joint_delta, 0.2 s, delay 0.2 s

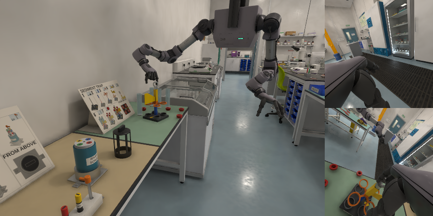R joints 15 47 89 85 -101 -80, 431 -448 1059, 0 0 -100, 4 100 0, 49, tips 15 1 124, 24 85 126, 5 44 74, -11 40 66, -27 38 59. L joints -29 4 122 134 67 -82, 325 315 931, 44 12 -89, -16 -96 -21, 96, tips 15 12 123, 26 -105 124, 5 -106 125, -16 -106 122, -40 -102 103. Torso joints 629. Base. Camera 1521 395 1284, -79 -54 -29, -57 82 0

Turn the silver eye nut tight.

R549449469448468499504t500501500i501509499m500500500r500500500l500500500 L501500500500500500500 B500500500
